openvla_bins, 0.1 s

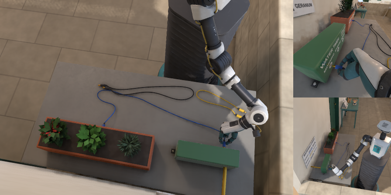R 392 226 1203, -8 80 60, -98 -18 11, 3, tips 15 33 124, 16 57 125, 7 45 63, -10 43 56, -22 42 51. Base. Camera 2075, -4 -36 -93

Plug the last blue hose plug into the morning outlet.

127 129 127 128 128 128 0 128 128 128 128 128 128 128 128 128 128 128 128 128 128 128 128 128 128
